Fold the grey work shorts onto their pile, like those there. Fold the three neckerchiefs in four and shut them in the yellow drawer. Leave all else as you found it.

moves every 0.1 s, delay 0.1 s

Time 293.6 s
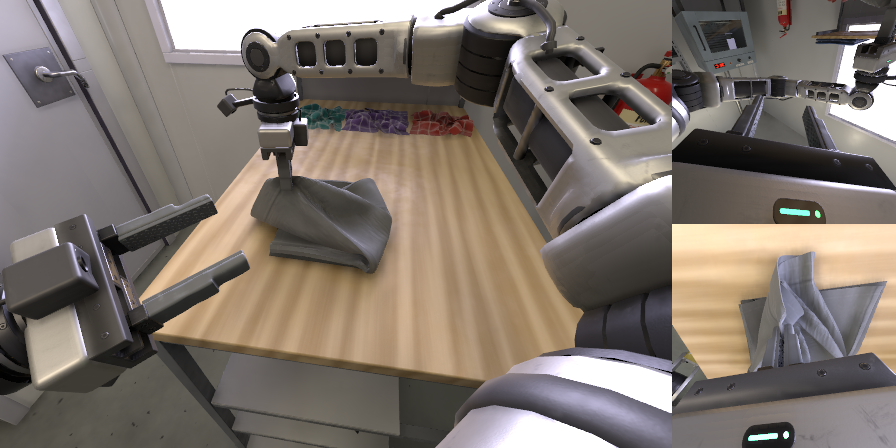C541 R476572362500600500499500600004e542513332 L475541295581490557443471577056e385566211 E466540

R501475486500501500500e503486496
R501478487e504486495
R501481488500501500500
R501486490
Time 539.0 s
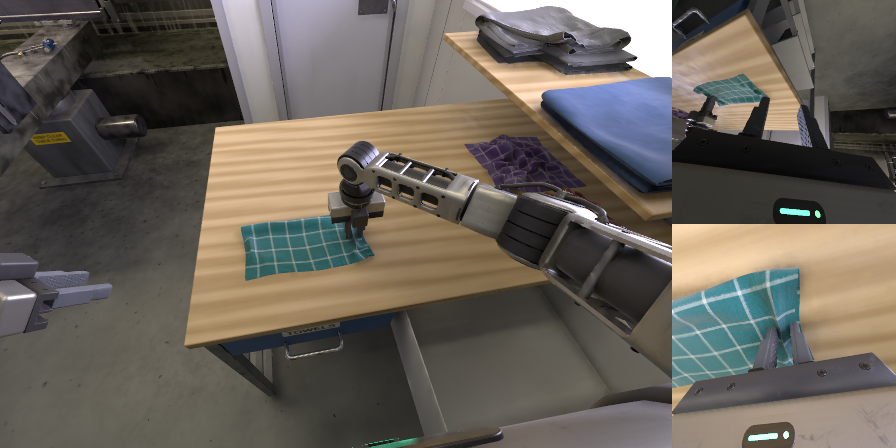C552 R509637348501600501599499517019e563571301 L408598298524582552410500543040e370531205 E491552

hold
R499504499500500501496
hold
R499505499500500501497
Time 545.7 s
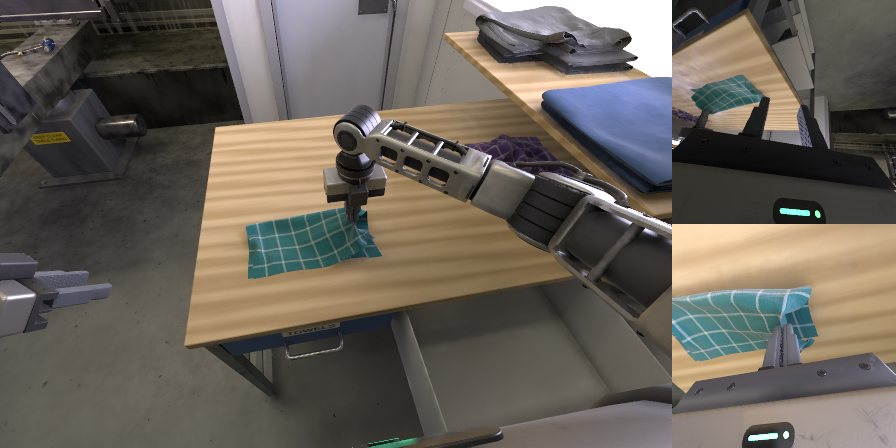C552 R507618347500600500599500517002e565566303 L408598298524582552410500543040e370531205 E491552

R491472496
R493480497
R496490498
hold
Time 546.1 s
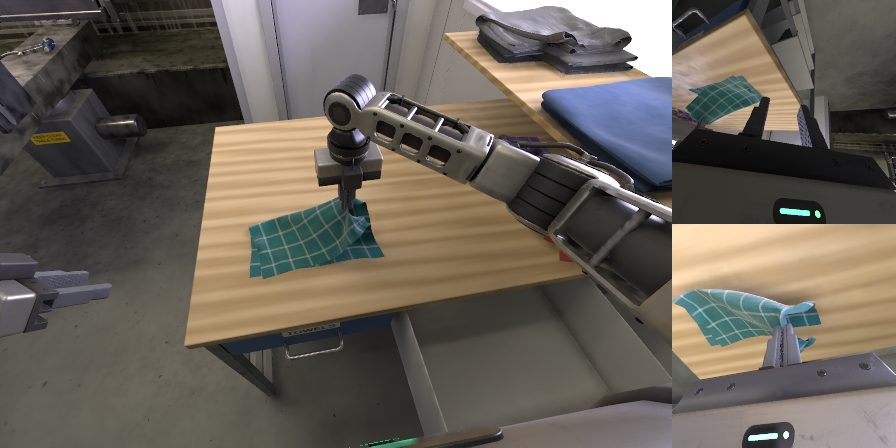C552 R504608345500600500599500517002e564561306 L408598298524582552410500543040e370531205 E491552

hold
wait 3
R503506501
R506512501
R510520502
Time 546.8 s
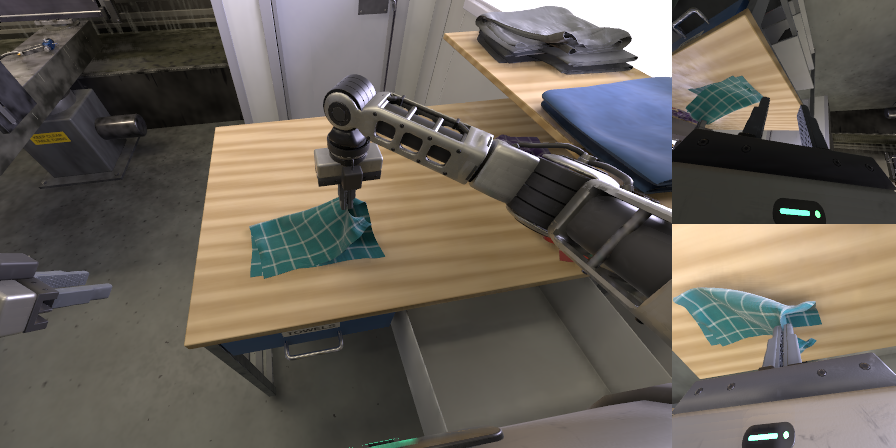C552 R504609345500600500599500517002e564561306 L408598298524582552410500543040e370531205 E491552

R511525502
R512527502
R513528502
R513528503
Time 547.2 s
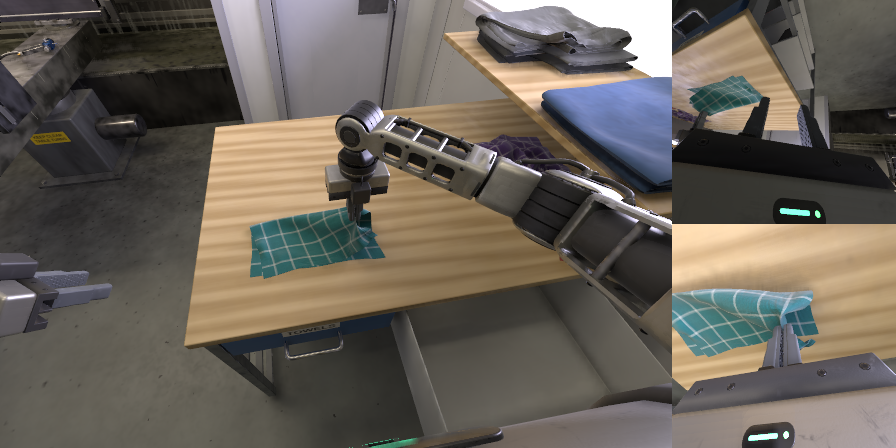C552 R509619346500600500599500517002e567565304 L408598298524582552410500543040e370531205 E491552

R513528504
R511528503
R509527503
R504523501
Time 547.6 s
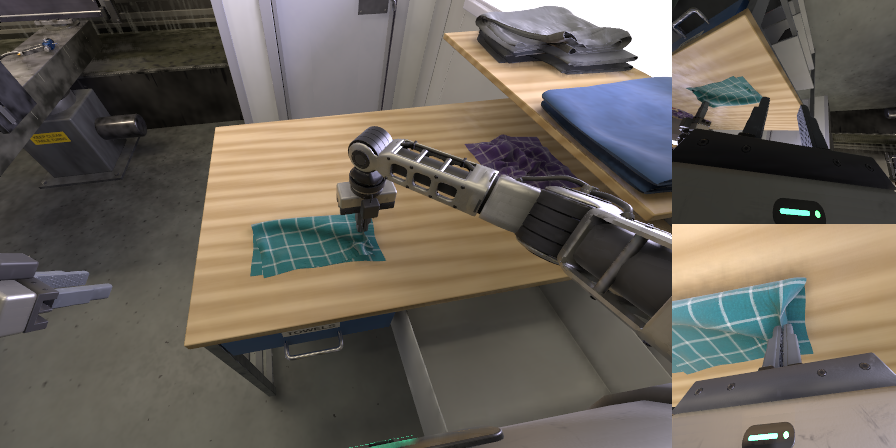C552 R514631347500600500599500517002e568569301 L408598298524582552410500543040e370531205 E491552

R501516501
R500509500
hold
hold
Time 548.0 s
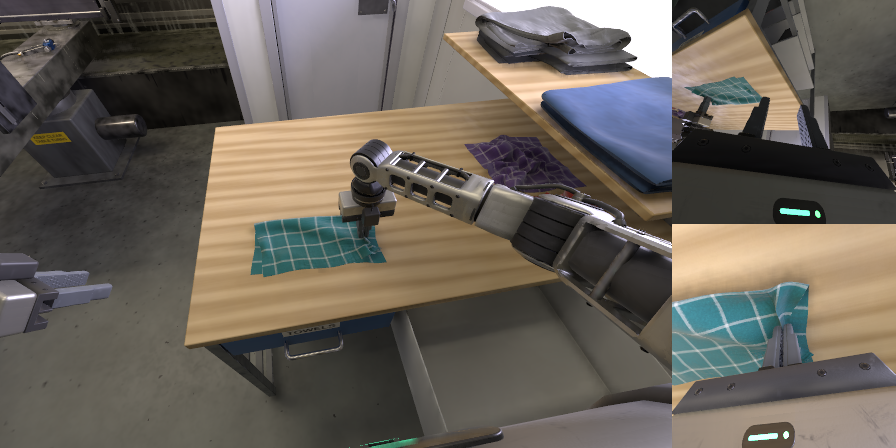C552 R515637348500600500599500517002e567571300 L408598298524582552410500543040e370531205 E491552

R500504499500500500512
hold
hold
hold
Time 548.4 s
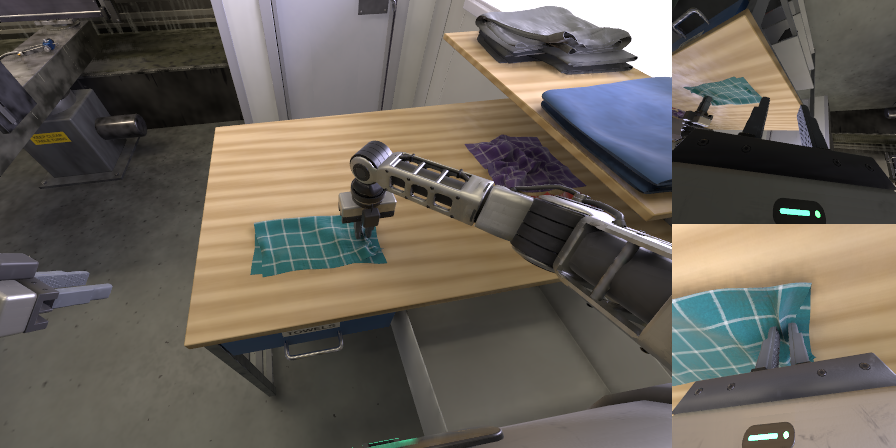C552 R515637348500600500599500517014e567571300 L408598298524582552410500543040e370531205 E491552

R500502500500500500508
hold
R501502500500500500508
hold
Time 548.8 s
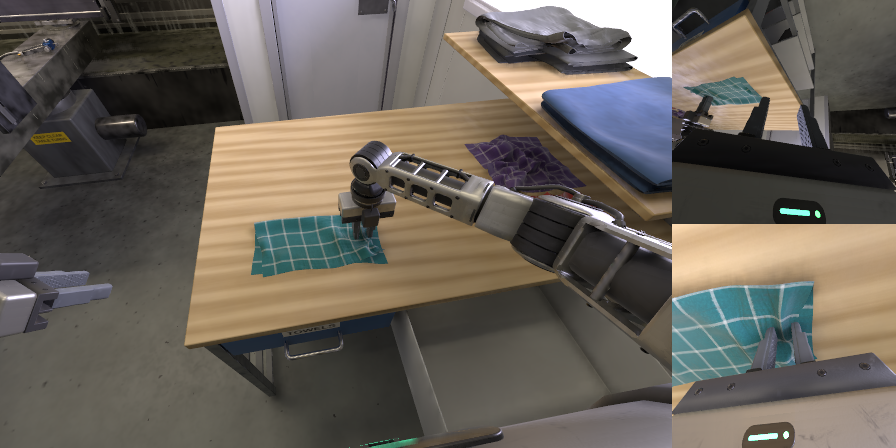C552 R515637348500600500599500517029e567571300 L408598298524582552410500543040e370531205 E491552

R501502500500500500509
hold
hold
hold
R501497500499500500503
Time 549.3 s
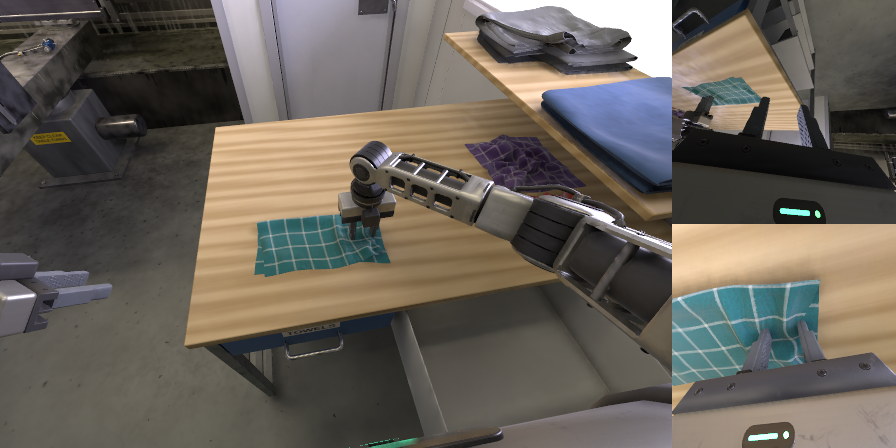C552 R515637348500600500598500517038e567571300 L408598298524582552410500543040e370531205 E491552

R500493500499500500513
R498490500
R496491499500500500515
R493493500
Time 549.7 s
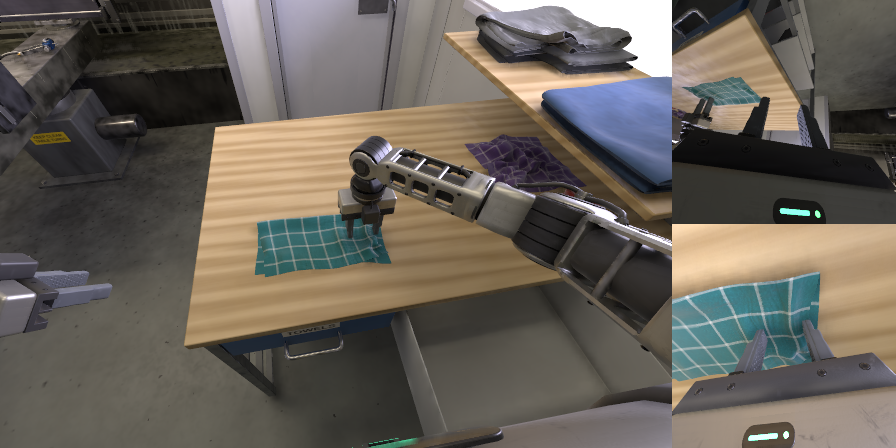C552 R514634347500600500598500517063e568570300 L408598298524582552410500543040e370531205 E491552

R491495500
R494497499
hold
hold
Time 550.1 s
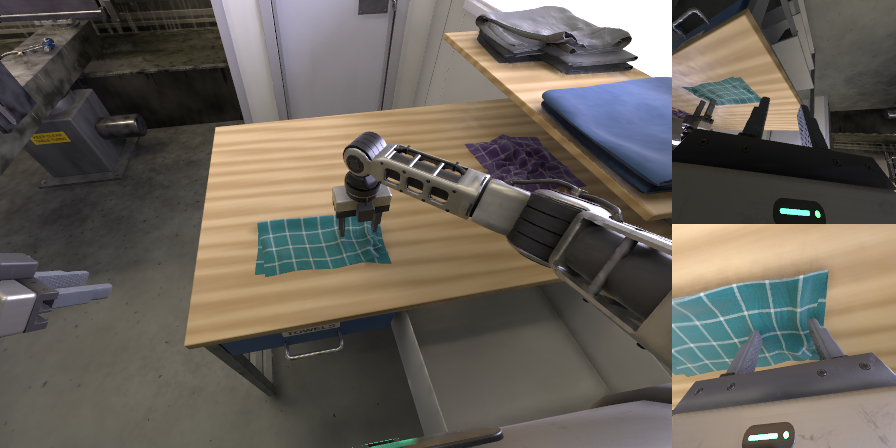C552 R512632347500600500598500517066e566570301 L408598298524582552410500543040e370531205 E491552

hold
R500506499500502500500
R501511497500503500500e502502497
R501514495500504500500e502503497
R501513495500504500500
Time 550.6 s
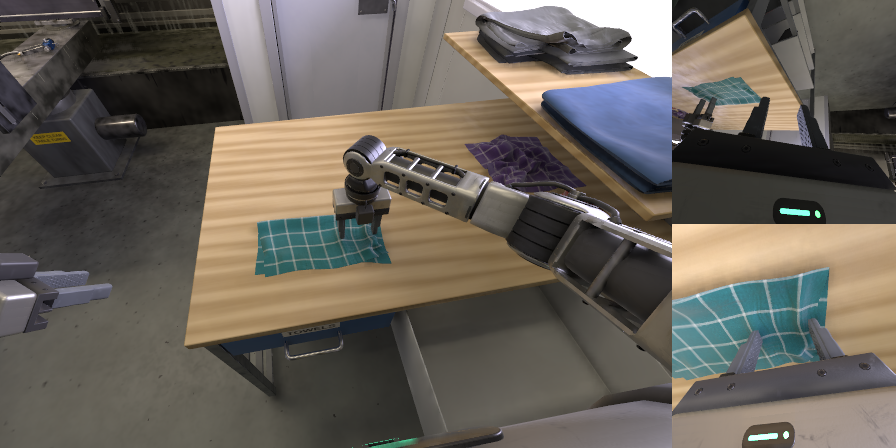C552 R512635346500600500599500515066e566570300 L408598298524582552410500543040e370531205 E491552

hold
R500505498
hold
hold
R500505498500500501494
